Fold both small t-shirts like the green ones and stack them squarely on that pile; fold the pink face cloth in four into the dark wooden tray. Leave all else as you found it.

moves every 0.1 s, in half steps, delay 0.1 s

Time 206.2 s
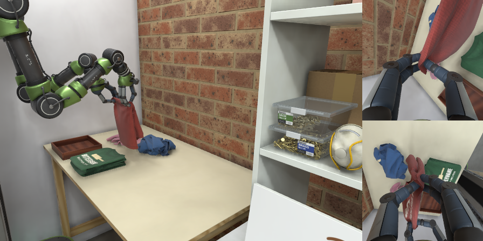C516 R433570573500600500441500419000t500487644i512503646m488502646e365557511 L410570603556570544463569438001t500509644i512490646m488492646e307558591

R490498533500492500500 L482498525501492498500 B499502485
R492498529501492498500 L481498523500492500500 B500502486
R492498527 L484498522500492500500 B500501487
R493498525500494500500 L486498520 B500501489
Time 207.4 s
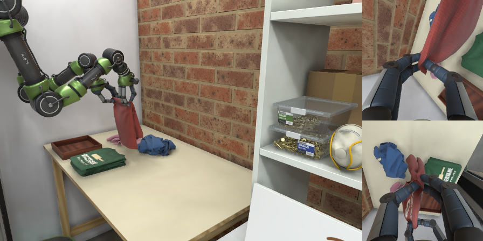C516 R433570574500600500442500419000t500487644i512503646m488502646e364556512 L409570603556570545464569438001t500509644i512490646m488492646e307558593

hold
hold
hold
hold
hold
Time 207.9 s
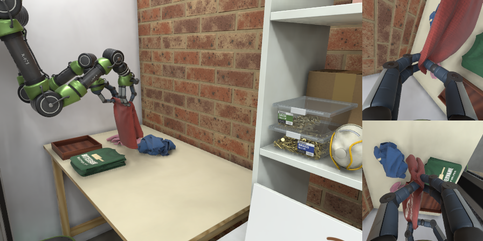C516 R433570575500600500442500419000t500487644i512503646m488502646e364556512 L409570604556570545464569438001t500509644i512490646m488492646e307558593

hold
R498500499 L498500499
R492508497 L494508498499500502500
R487516495 L489516496497500503500
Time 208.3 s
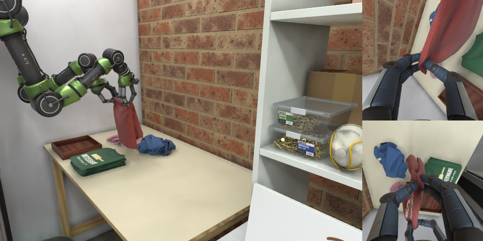C516 R433570575500600500442500419000t500487644i512503646m488502646e364556512 L409570604556570545464569438001t500509644i512490646m488492646e307558593

R482522491500498500500 L483522494496502505500
R478524490 L480524491496502505500
R477528487 L479526488496502505500
R476530485502498501500 L476528485495500507500
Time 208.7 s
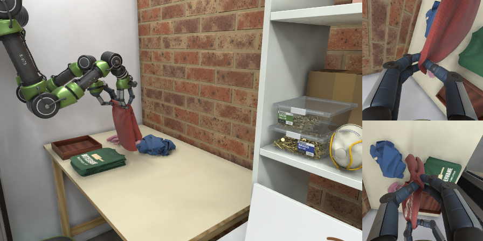C516 R430574573500600500443500418000t500487644i512503646m488502646e361556510 L407574603554572543462567436001t500509644i512490646m488492646e305559594

R473532481 L473530481495500507500
R470532478500496500500 L470530478495500509500
R465532472 L467530475493500508500
R462532471 L463532474493500508500
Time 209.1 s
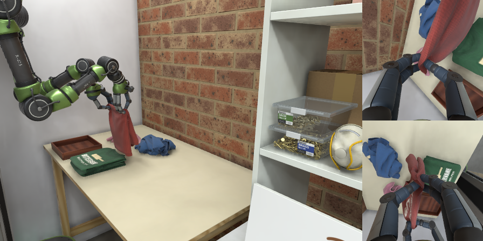C516 R426579571500600500444500417000t500487644i512503646m488502646e356558506 L403579599551575541459564435001t500509644i512490646m488492646e302559594

R460534470 L459536472493500508500
R460538470 L460538470492500510500
R460540468 L460540470492502510500
R460540468 L462540471492500510500
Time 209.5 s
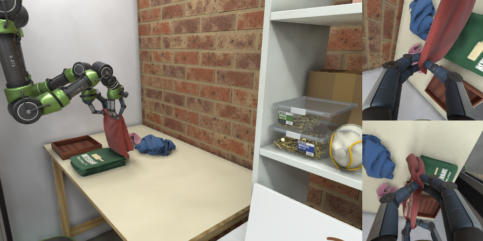C516 R420585566500600500445500417000t500487644i512503646m488502646e349559500 L396585595547579538456559432001t500510644i512490646m488492646e297559594

R462540469 L462540471492500510500
R462540471 L462538471492500510500
R464538472 L465536472492500510500
R467536475 L467536475493500508500
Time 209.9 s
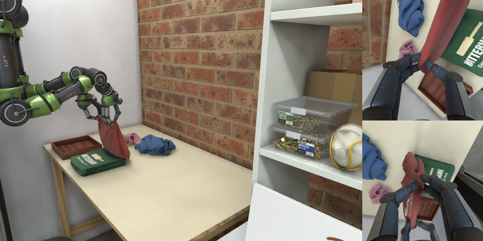C516 R414592561500600500445500417000t500487644i512503646m488502646e342559493 L391592590543583534453553430001t500510644i512490646m488493646e293559594

R468534476 L470534478493500508500
R472532479 L472530479493502508500
R475530480 L475528482493502508500
R477526481 L476526483495500507500
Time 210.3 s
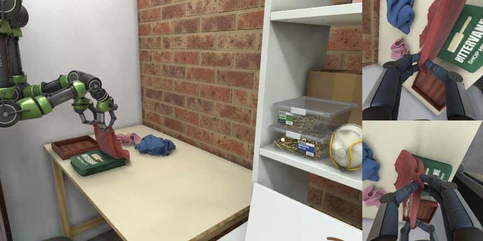C516 R410597558500600500445500417000t500487644i512503646m488502646e336558488 L386597587540586532451549428001t500510644i512490646m488493646e290559595

R478524484 L478524485495500507500
R480522484 L480522486496500505500
R484514490
L491508495
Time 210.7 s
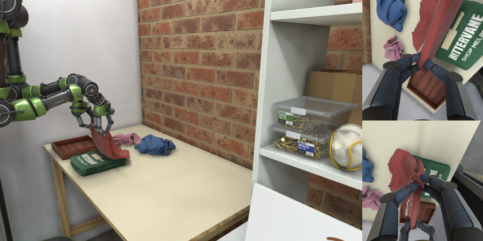C516 R406602555500600500445500417000t500487644i512503646m488502646e332558485 L383602584536589529449545427001t500510644i512490646m488493646e288559595

hold
R498500499
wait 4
L499498497
hold
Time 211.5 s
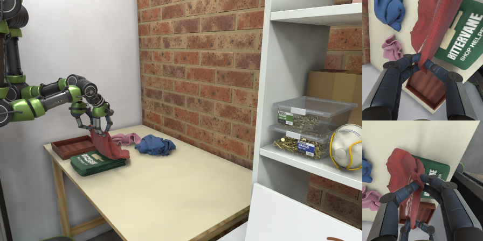C516 R406602554500600500445500417000t500487644i512503646m488502646e331557484 L382602583536589529449544426001t500510644i512490646m488493646e287559595

hold
hold
R490504492 L489504494499500502500
R483508487 L483510489497500503500
R477514481 L476514483
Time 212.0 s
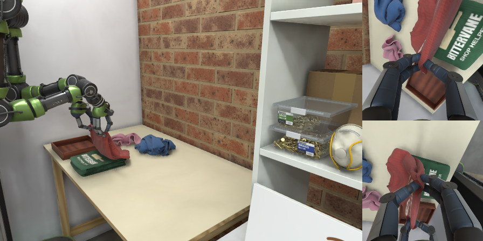C516 R405602554500600500445500417000t500487644i512503646m488502646e331557484 L382602583536589528449544426001t500510644i512490646m488493646e287559596

R473516480 L473516481496500505500
R470520476 L470520478496500505500
R468524476 L470524478493500506500
R467528475 L468528476493500508500
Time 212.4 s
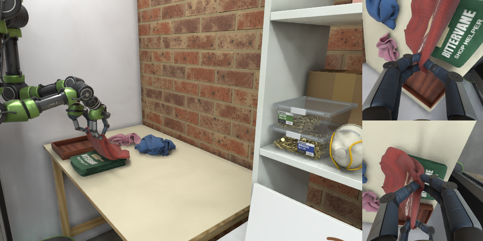C516 R402605551500600500445500417000t500487644i512503646m488502646e327556480 L378605580533590527448541425001t500510644i512490646m488493646e285559596

R467532475 L467532475492500510500m500523488
R465536472 L465536474491500512500
R467540473 L466538477490500511500
R469542474 L468540477489500513500
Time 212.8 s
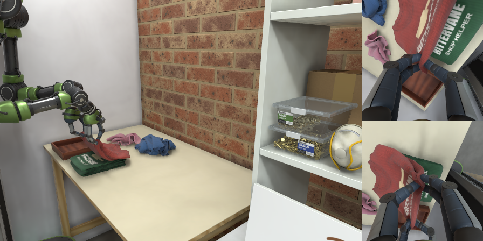C516 R397610547500600500445500417000t500487644i512503646m488502646e322554476 L373610576529593523446536424001t500510644i512490646m488493646e283558597

R468544476 L470542478489500513500
R472542479 L473542480489500513500
R475542480502500501500 L476542483489500513500
R478540484 L480540486489500513500
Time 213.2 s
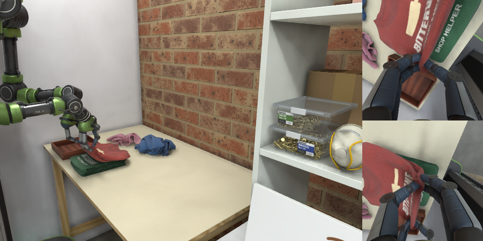C516 R392616544500600500445500417000t500487644i512503646m488502646e318552472 L369616573523596518444528422001t500510644i512491646m488493646e282558597

R482540485 L483538487489500513500
R485538488500500500500 L486536491489500513500
R487536489 L488534491489500513500
R490532492 L489532494489502513500
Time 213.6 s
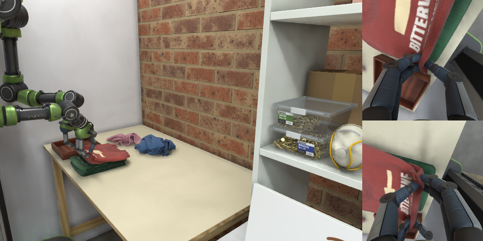C516 R389624541500600501445500417000t500487644i512503646m488502646e315551470 L365624570515598512442518420001t500510644i512491646m488493646e283558597

R490528492 L491530495491502512500
R493520495 L492520497
L496510499
hold
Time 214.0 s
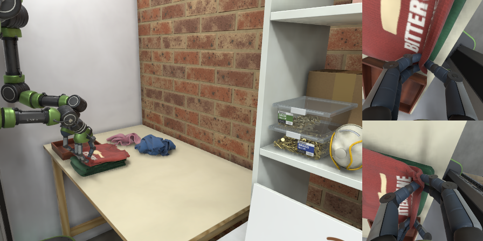C516 R387629539500600500445500417000t500487644i512503646m488502646e315551470 L364629569509599507441511420001t500510644i512491646m488493646e286559596

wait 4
R500500500
hold
hold
R507488505 L503488503503500497500
R512474509 L510474508508498490500
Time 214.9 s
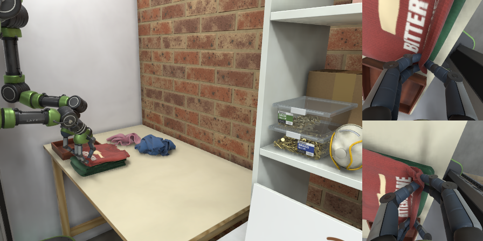C516 R387629539500600500445500417000t500487644i512503646m488502646e315551470 L364629569508599507441510420001t500510644i512491646m488493646e286559596

R519462513 L515464512509498486500
R520458516498500499500 L516458514512500485500
R523456519 L519456518513500483500
R526452522 L522454521513500483500
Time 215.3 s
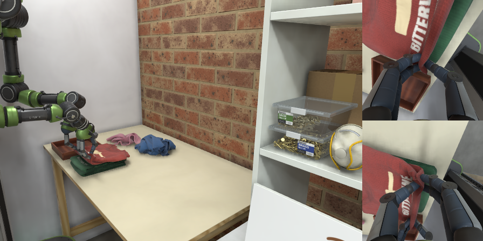C516 R390624542500600500445500417000t500487644i512503646m488502646e316551471 L366623571515598512442519421001t500510644i512491646m488493646e284559596

R532450524 L528452523513500483500
R536446528 L533448527513500483500
R540444532 L540444532514500484500
R544442536 L543442535515500482500
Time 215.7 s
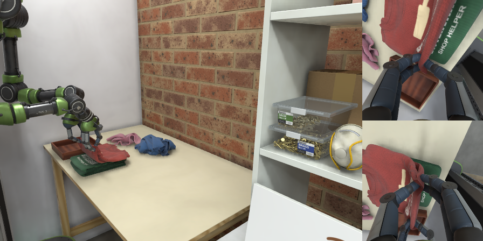C516 R395616546500600500445500417000t500487644i512503646m488502646e320553474 L371616575524595519445530422001t500510644i512491646m488493646e283558597

R548438539 L548440539515500482500
R553436541 L549438541515500482500
R554432543 L552434543515500482500
R556430544 L552430543515500482500
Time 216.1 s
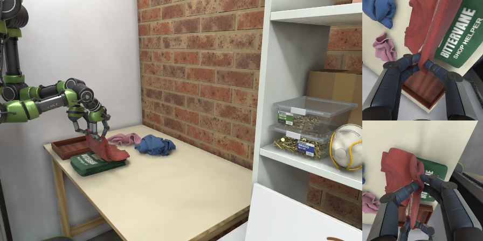C516 R403606552500600500445500417000t500487644i512503646m488502646e327556481 L380606581534590526448541425001t500509644i512491646m488493646e285559596

R554430543 L552430543515500482500
R554430543 L552430545515500482500
R554430543 L552432543513500481500
R552430543 L551434542513500483500
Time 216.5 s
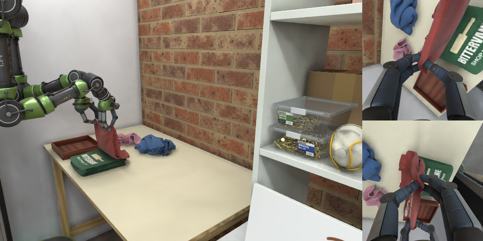C516 R413594560500600500445500417000t500487644i512503646m488502646e338559490 L389594589542584533453552429001t500509644i512490646m488493646e290559595

R549432539 L548434539513500483500
R546434538 L544436537513500483500
R543438535 L541438534512500485500
R540440532 L536440530512500485500
